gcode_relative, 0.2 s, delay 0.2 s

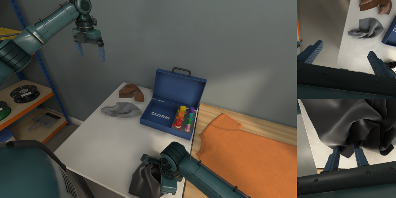R 308 -245 13, 0 0 -100, 97 25 0, 34. L 594 229 309, 0 0 -100, 0 -100 0, 110. Base. Camera 78 -235 605, 73 24 -64, 35 -93 5

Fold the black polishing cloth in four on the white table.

T1 G91 G1 X0.3 Y0.1 Z0.0 A0.0 B-0.2 C0.0 S24.0
